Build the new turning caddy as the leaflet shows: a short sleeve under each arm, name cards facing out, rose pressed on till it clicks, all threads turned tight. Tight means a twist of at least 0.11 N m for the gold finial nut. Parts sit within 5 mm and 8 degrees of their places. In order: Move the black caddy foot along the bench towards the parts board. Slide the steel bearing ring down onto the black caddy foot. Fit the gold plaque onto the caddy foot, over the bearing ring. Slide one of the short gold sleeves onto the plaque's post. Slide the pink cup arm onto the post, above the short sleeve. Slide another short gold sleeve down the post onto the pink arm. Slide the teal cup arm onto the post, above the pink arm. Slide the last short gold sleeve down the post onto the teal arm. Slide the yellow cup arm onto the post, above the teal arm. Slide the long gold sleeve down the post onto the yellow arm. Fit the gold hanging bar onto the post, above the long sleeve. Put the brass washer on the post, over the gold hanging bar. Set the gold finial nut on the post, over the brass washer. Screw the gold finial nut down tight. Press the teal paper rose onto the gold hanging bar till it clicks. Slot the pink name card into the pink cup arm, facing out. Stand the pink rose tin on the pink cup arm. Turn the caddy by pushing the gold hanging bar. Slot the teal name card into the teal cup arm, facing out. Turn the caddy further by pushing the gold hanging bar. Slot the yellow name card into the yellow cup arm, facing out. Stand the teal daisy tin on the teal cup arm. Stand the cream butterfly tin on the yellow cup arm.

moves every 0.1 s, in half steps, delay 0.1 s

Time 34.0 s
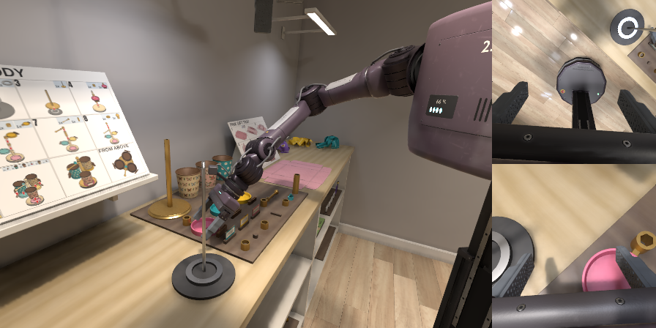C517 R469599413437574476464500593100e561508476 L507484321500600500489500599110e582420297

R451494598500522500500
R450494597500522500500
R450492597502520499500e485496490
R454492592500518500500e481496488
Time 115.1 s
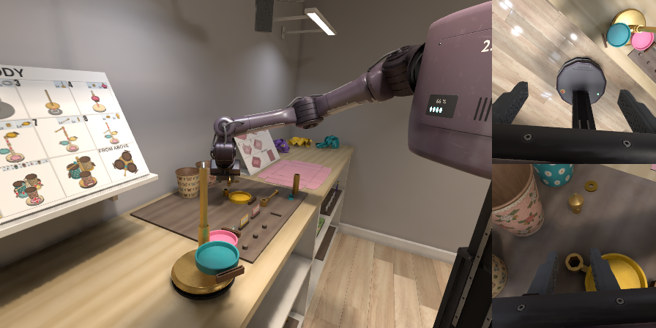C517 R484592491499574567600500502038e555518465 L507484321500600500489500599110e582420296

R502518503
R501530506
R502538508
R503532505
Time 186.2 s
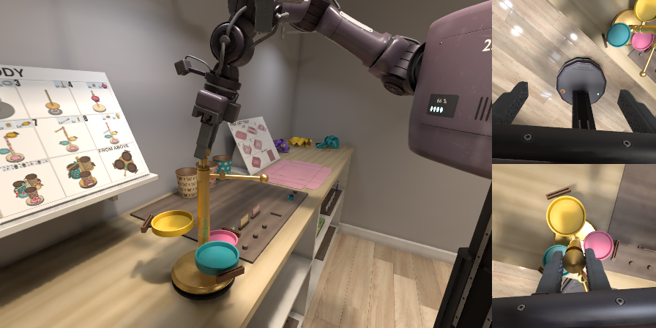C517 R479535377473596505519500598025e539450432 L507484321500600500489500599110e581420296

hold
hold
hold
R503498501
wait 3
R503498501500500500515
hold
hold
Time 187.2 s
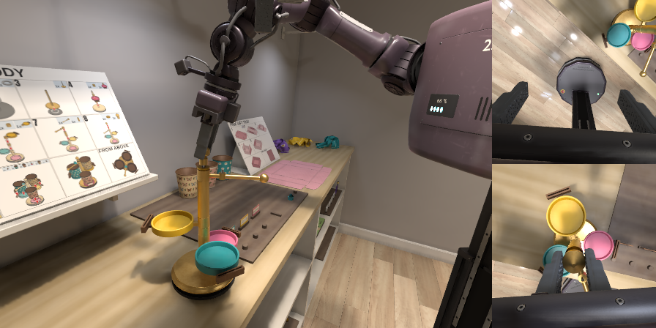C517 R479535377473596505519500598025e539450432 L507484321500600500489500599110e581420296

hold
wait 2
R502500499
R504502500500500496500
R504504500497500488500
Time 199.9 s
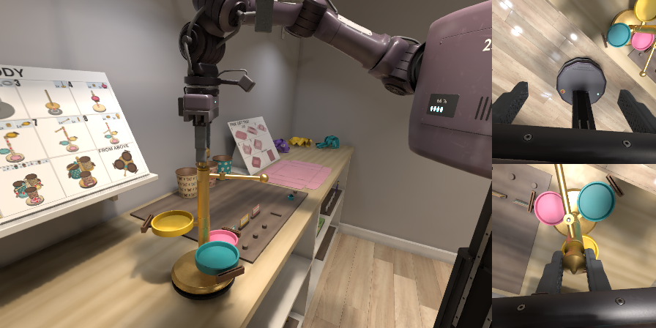C517 R480537376500600500493500400025e536454425 L507484321500600500489500599110e581420296

R503500501500500500500
R503500501500498500513
hold
hold
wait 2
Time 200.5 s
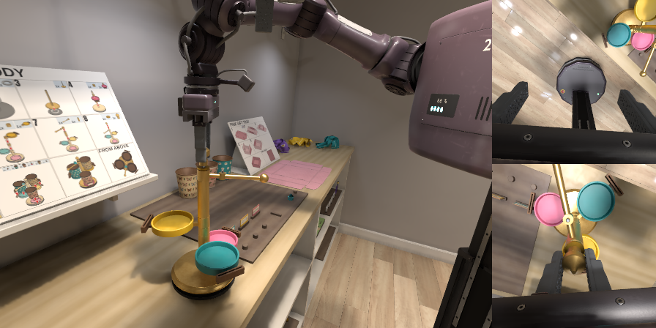C517 R480537376500600500492500400029e535455425 L507484321500600500489500599110e581420296

hold
hold
R504498500500488500500
R504496500500472500500
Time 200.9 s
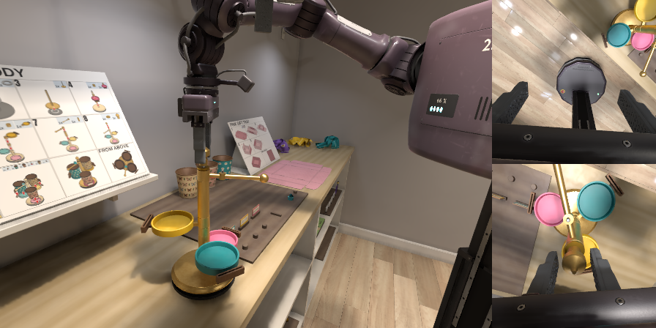C517 R480537376500600500494500400038e535455425 L507484321500600500489500599110e581420296

R504496500498444501500
R503498501498416501500
R504498502501402502500e509480483
R504498500501400502500
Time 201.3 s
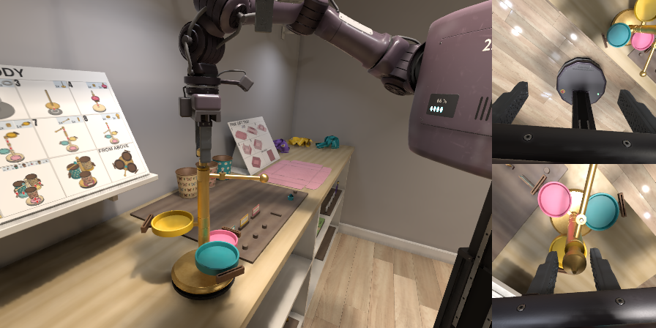C517 R480537376500600500543500410038e536453425 L507484321500600500489500599110e581420296

R504498500500400500500
R503500501500400500500
R503498501500402500500e500496488
R503498501500400500500e496504493
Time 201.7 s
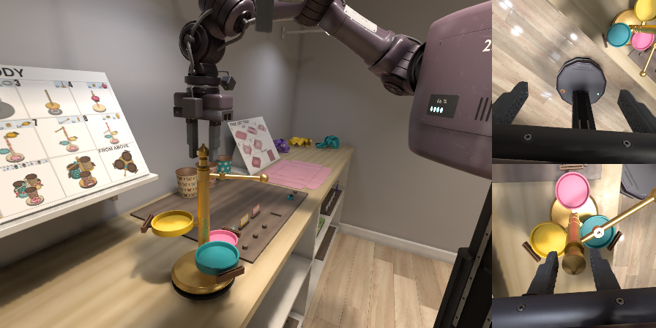C517 R480537376500600500594500466038e539448423 L507484321500600500489500599110e581420296

R503500501500400500500e494508494
R503500501500400500500
R503498501500402500500e499502491
R504498500498400501500e495508496
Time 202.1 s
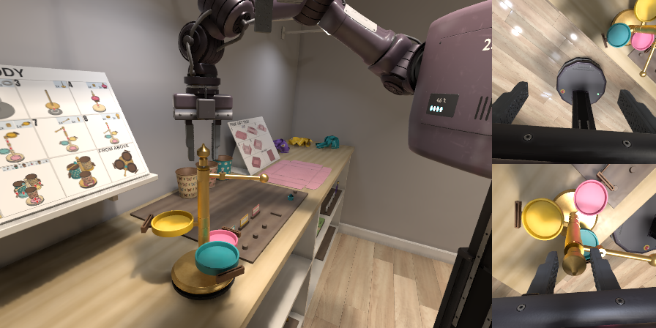C517 R480537376500600500591500541038e539448422 L507484321500600500489500599110e581420296

R503498501498400501500e497506495
R503498501500400500500e498504492
R503498501500400500500e495506491
R502500499500400500500e496508493
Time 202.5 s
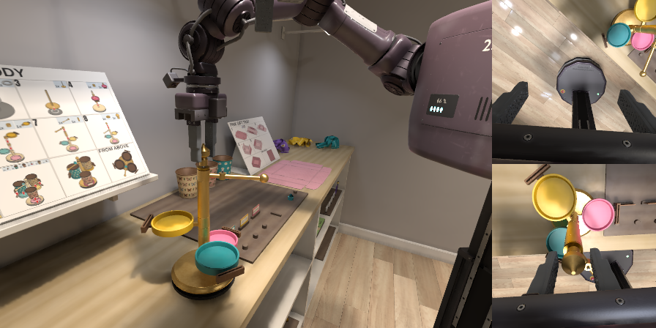C517 R480537377500600500537500593038e539448423 L507484321500600500489500599110e581420296

R504500500500400500500
R504498500500400500500e499502494
R503496501498400501500e495510499
R503500501498402501500e495508496
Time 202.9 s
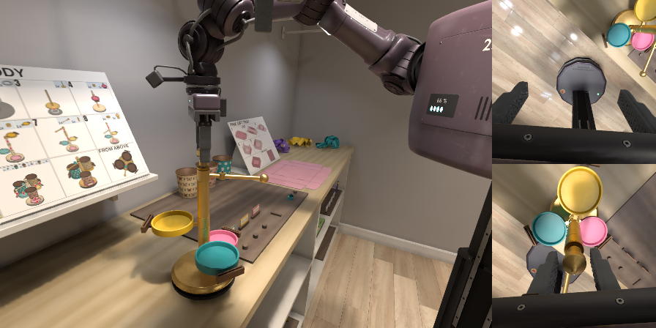C517 R480537376501600500461500592038e539448422 L507484321500600500489500599110e581420296

R503500501500400500500e498504492
R503498501500400500500e497504490
R503500501500400500500e498504492
R504500500500400500500e498504492
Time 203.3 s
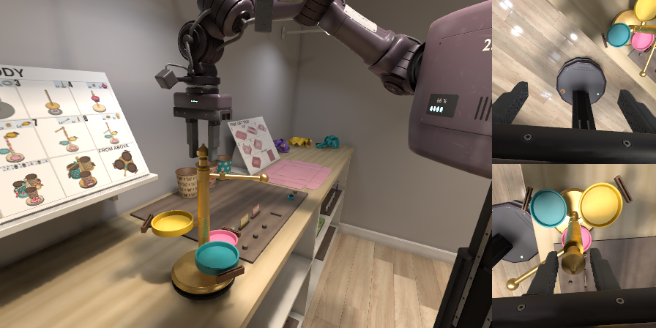C517 R480537376501600500408501539038e539448422 L507484321500600500489500599110e581420296

R504498500500400500500e498504492
R503498501500400500500e499504494
R503498501500400500500e499502494
R503498501500404500500
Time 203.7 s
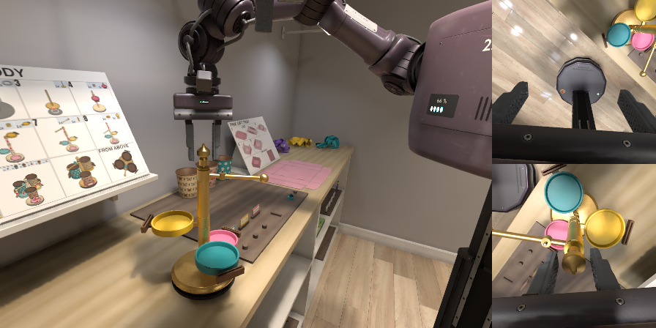C517 R480537376500600500407500463038e539448422 L507484321500600500489500599110e581420296

R503498501500436500500
R503498501500476500500
R504500500500496500500
hold
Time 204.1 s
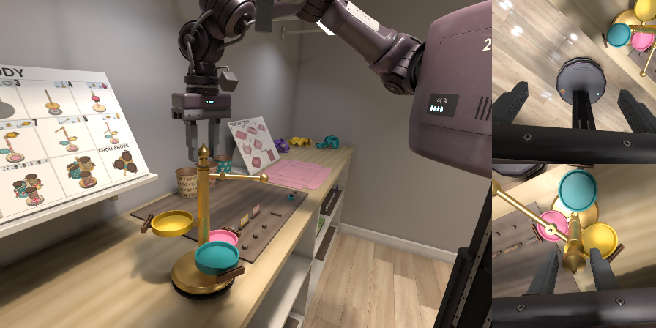C517 R480537376500600501428500430038e540446421 L507484321500600500489500599110e581420296

hold
hold
R503498501500500500462
hold
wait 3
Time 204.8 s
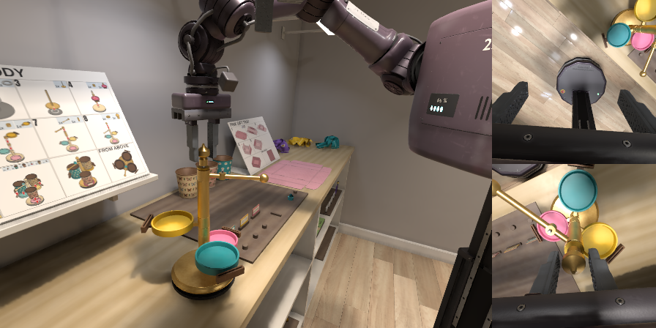C517 R480537376500600501428501431027e540446421 L507484321500600500489500599110e581420296

hold
R503500501500506500500
R503502501500520500500
R503504501500542500500
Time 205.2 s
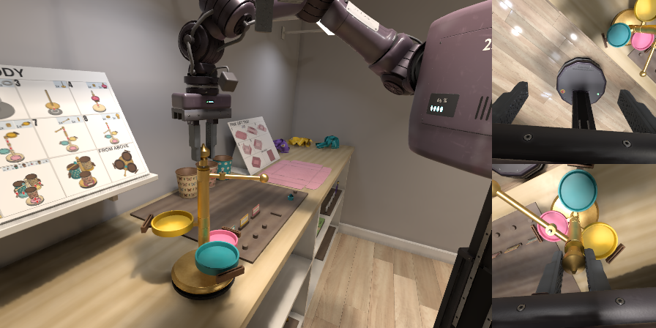C517 R480537376500600500427501432025e540446421 L507484321500600500489500599110e581420296

R503504501500572500500
R503504501500592500500
R503504501500600500500
R503504501500602500500
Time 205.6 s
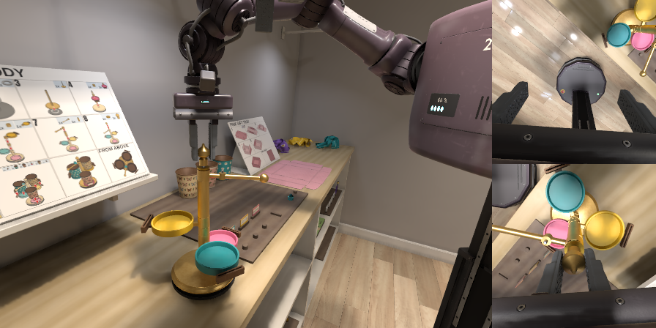C517 R480537376500600500403500475025e538450423 L507484321500600500489500599110e581420296

R503504501500602500500e493518500
R503504501500602500500e496510498
R503504501500602500500e497506495
R503504501500600500500e497504495
